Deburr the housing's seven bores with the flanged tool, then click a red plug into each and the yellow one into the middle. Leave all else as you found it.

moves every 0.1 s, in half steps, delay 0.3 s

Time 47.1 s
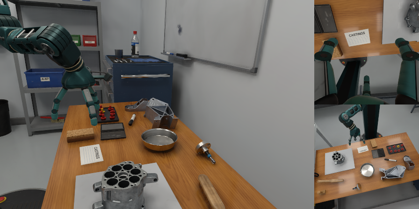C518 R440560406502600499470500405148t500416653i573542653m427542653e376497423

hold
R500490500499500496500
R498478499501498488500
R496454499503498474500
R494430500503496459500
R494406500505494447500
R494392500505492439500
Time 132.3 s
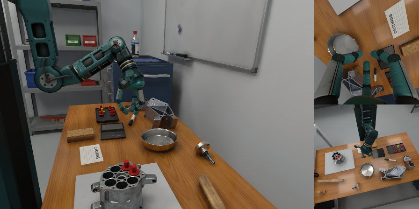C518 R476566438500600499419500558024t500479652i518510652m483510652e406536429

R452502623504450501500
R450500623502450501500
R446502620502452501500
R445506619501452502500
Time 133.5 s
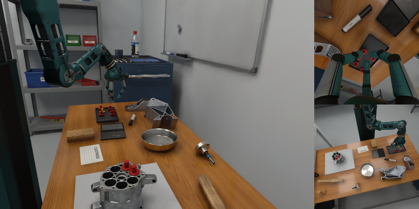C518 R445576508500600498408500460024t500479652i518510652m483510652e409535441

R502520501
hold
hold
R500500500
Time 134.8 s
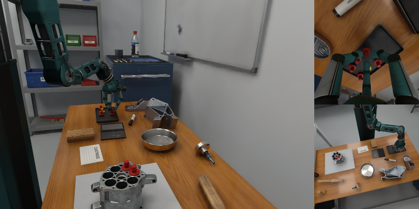C518 R441593514500600499412499453024t500479652i518510652m483510652e408535442

Rt500505500i496498500m504498500
Rt500505500i496498500m504498500
Rt500505500i496498500m504498500
Rt500505500i496498500m504498500
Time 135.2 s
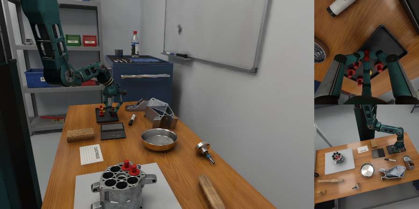C518 R441598514500600499412499453016t500484652i515508652m486508652e408535442

R498494499t500501499i499499499m502499499
R498484499t500511494i487492492m514492491
R500460500t500520487i475486481m525485481
R503434497500502500500t500526483i468482474m532482473
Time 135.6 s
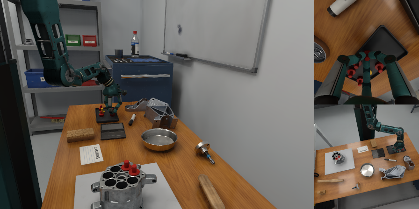C518 R441597514500600500412500453010t500488653i512507653m488507653e408535442

R511410484500506500500
R519398470500510500500
R529400450500518500500i470483475
R541410431498524499500
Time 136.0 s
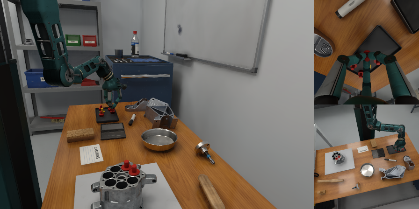C518 R441587514500600500411500454006t500490651i511506651m490506651e408535442

R550430413498530501500
R554450399498532501500
R555472389498536499500
R557488383498538499500
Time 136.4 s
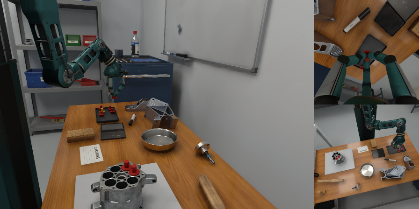C518 R448567502500600501406500466006t500490651i510506651m490506651e409535440

R554498378498538499500
R551500375498538499500
R548500372498538499500
R544500371498538499500
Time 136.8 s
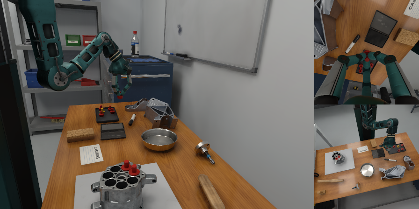C518 R459562479499600501400500491006t500490651i510506651m490506651e407536432

R540502370496538499500
R534502368496536499500
R530500367498536499500
R526500366498538499500
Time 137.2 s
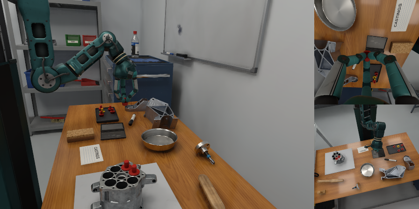C518 R469562453499600501402499518006t500490651i510506651m490506651e402536427

R524502367496538499500
R520502366496536499500
R514502365498536499500
R511500364498538499500
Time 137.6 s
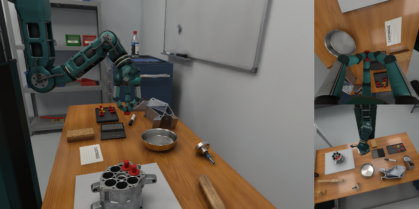C518 R475562425499600501410499544006t500490651i510506651m490506651e401536428

R506500364496538499500
R502500365496538499500
R495504365498538501500
R492508369498538501500
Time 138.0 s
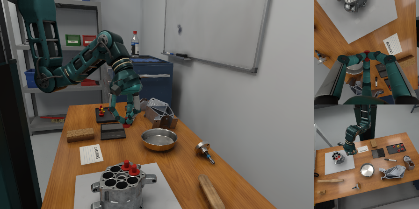C518 R477562398500600501424499565006t500490651i510506651m490506651e408536427

R493514388498532499500
R492520412496526499500
R495520444496516499500
R496518472498508501500
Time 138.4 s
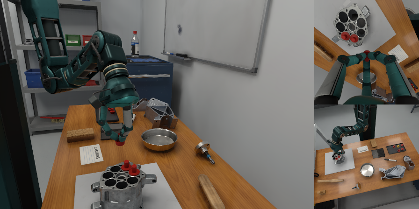C518 R476563371500600501444499583006t500490651i510506651m490506651e417535420

R498510491
R501504498498502499500
hold
R500500500
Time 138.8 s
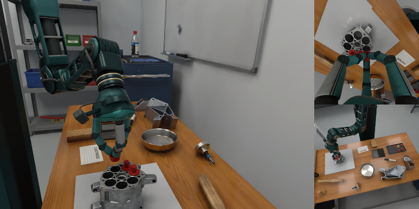C518 R475567361499600501453499588006t500490651i510506651m490506651e420534415

hold
R501504498
R501510498
R501512496
R499512498
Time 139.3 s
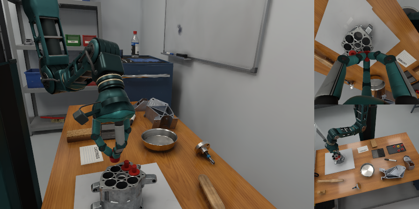C518 R475567361500600500453500588006t500490651i510506651m490506651e420534416

R498512499
R500512500
R500512500
R500512500
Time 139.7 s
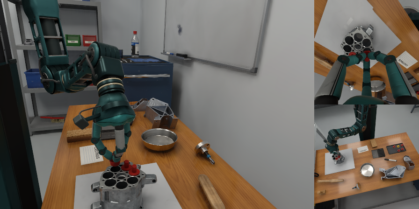C518 R475569360500600500453500588006t500490651i510506651m490506651e420534416

R500512500
R500512500
R500510500
R500510500
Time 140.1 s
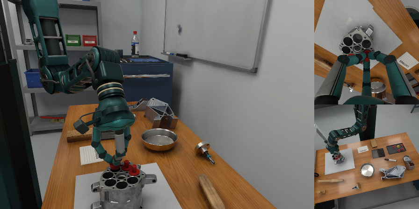C518 R475572360500600500453500588006t500490651i510506651m490506651e419534416

R500512500
R500514500i470484476m531483474
R501512498
R500510500
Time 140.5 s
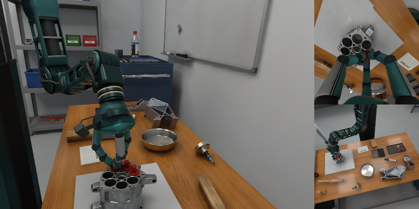C518 R476574361500600500453500588006t500490651i510506651m490506651e419534417

R498510499
hold
hold
R501504498
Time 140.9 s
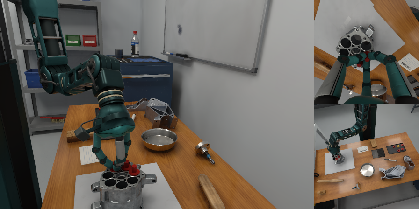C518 R476576361500600500453501588006t500490651i510506651m490506651e418534417

R500500500t500518489i476487483m524487482
Rt500506497i491495496m509495496
Rt500499500i501500500m499500500
R498500499t500499500
Rt500499499i501501499m499501499
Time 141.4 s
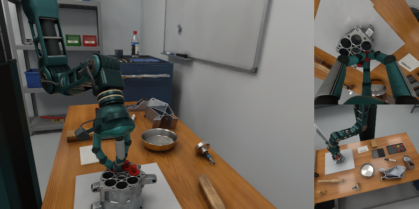C518 R476576361500600500453500588006t500490651i510506651m490506651e418534417

hold
R500500500
R500498500
R500496500
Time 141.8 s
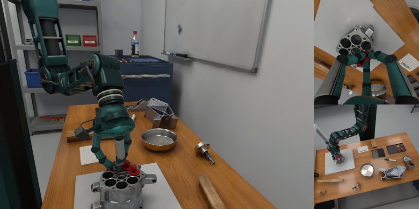C518 R475576361500600500453500588010t500488652i512507651m488507652e418534417

R500492500
R500486500
R502472509500498500500m501499500
R502462521500492500500t500496500i503502500m498501500
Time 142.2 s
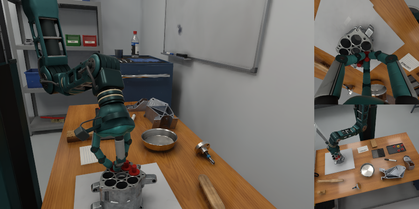C518 R475575361500600500453500588011t500487651i512507651m487507651e418534417

R503462549500484500500t500493501i504502501m496502501
R502470578502476501500i504502501
R500484606502470501500t500496501i503502501m497502501
R500494623500464500500i502501501
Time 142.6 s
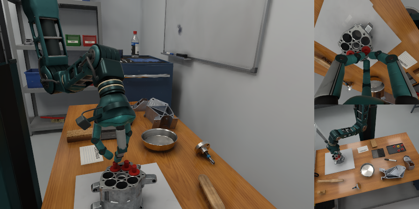C518 R476569363500600499450500587013t500486651i513508651m487508651e418534417

R495500632500462500500
R491500633502462501500m499501500
R484502633502462501500
R482502632502462501500
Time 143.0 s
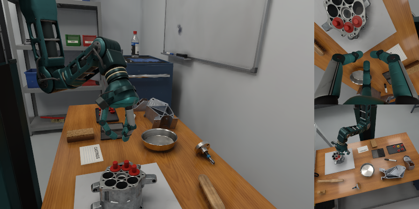C518 R476566386500600499431501573022t500480652i517510652m483510652e411536425

R477502631502462501500
R472500631504462501500
R468502630504462501500
R465502629504464501500
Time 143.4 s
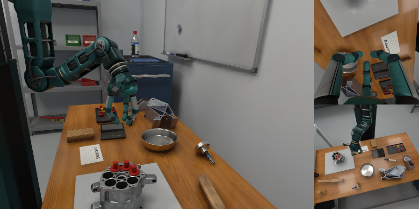C518 R472566414500600498414501551023t500480652i517510652m483510652e399536429

R459502628502464501500
R455502626502462501500
R452500623504462501500
R448500622504462501500
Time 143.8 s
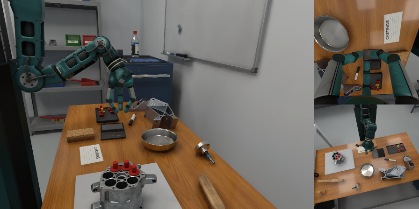C518 R465566441500600499404500527023t500480652i517510652m482510652e392535424

R443502623502462501500
R440502622502460501500
R434502618501460502500
R431504615503460503500
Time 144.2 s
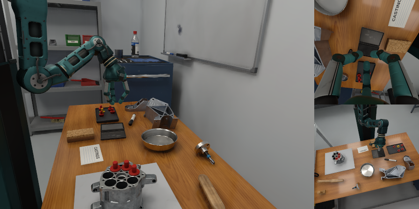C518 R455566466501600499400501499023t500480652i517510652m482510652e397535420

R430512613503462503500
R429526607501462502500
R435546594501464502500
R444564577502470501500
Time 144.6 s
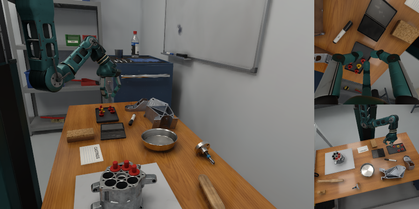C518 R441567490501600499404500471023t500480652i517510652m482510652e404536427

R459576555502478501500
R473576536504486501500
R487562517
R496542507502498501500
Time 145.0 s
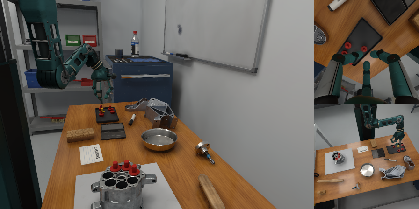C518 R428577508501600499414500450023t500480652i517510652m482510652e405536435

R499520502
hold
hold
hold
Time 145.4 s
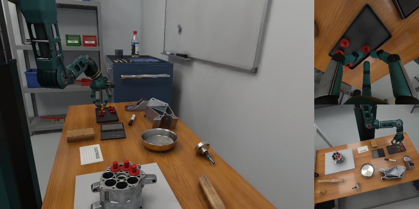C518 R426589511500600499416500446023t500480652i517510652m482510652e405536436

R502516501
R504530501
R504536501
R502532501t500502500i498499500m502499500
R500526500t500504500i496498500m504498500
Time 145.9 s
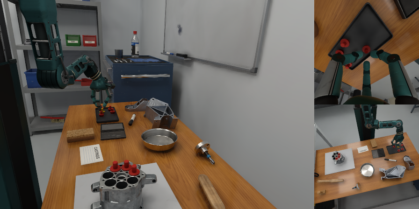C518 R426590511500600500416500446023t500480652i517510652m482510652e405536436

R500516500
Rt500504500i496498500m504498500
R500502500t500504500i496498500m504498500
Rt500504500i496498500m504498500
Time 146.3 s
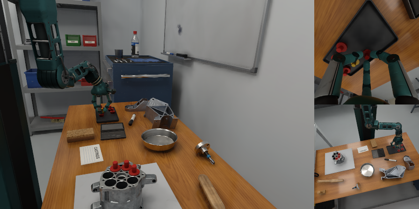C518 R426597511500600500416500446020t500482652i516509652m484509652e405536436

Rt500504500i496498500m504498500
R500494500t500501500i499499500m501499500
R500484500t500510495i487492492m513492492
R500462500t500519488i475486481m525486481
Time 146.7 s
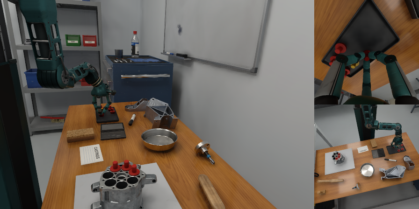C518 R426597511500600500416500446011t500487652i512507653m488507653e405536436

R503438497t500526482i468481472m532482472
R510414488499506502500t500524484i469482474m531482474
R519402476499514502500
R533400458500524500500i470483475
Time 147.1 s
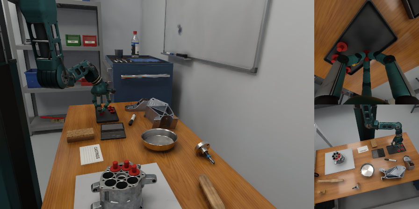C518 R426594511500600500416500446007t500488652i510506652m489506652e405536436

R546408441498534499500
R556428423498544499500
R561448412498550501500
R566470401498552501500
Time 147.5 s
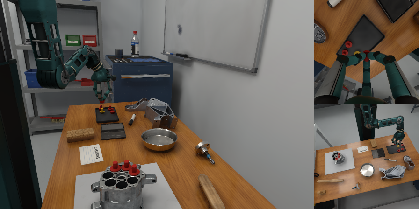C518 R430574506500600501411500454006t500489651i510506651m490506651e406536435

R569484393498554499500
R565496385498556499500
R561500384498556499500
R559502382496556499500
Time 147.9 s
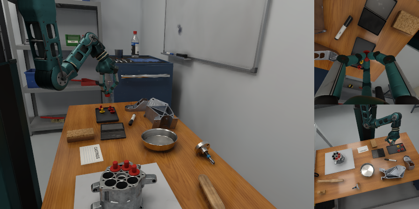C518 R442562489499600501401499485006t500489651i510505651m490506651e406536431

R555502381496554499500
R550500377496554499500
R546500376497554497500
R543502375497554497500
